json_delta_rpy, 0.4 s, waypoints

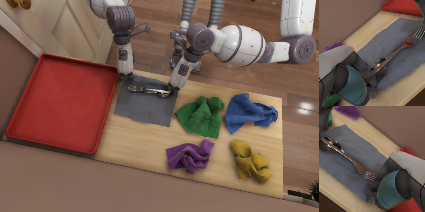R 626 -342 21, 1 0 -100, 100 7 1, 0, tips 20 51 153, 29 62 155, 6 58 153. L 649 -129 19, 0 0 -100, -97 25 0, 0, tips 21 -51 151, 30 -68 154, 6 -65 152. Base. Camera 980 -177 765, -29 -1 -96, -14 99 3

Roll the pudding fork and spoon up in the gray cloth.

{"right": {"position": {"x": 1.8, "y": -0.3, "z": -2.2}, "thumb": {"thumb_x": 4.9, "thumb_y": 26.3, "thumb_z": -11.5}, "index": {"index_x": -0.1, "index_y": -18.1, "index_z": -7.9}, "middle": {"middle_x": 0.6, "middle_y": -6.5, "middle_z": -3.6}}, "left": {"position": {"x": 0.9, "y": -0.1, "z": 0.0}, "rotation": {"roll": 0.1, "pitch": 0.2, "yaw": 0.0}, "thumb": {"thumb_x": 3.0, "thumb_y": -19.9, "thumb_z": -8.3}, "index": {"index_x": -1.0, "index_y": 15.0, "index_z": -6.0}, "middle": {"middle_x": 0.2, "middle_y": 2.7, "middle_z": -1.2}}}
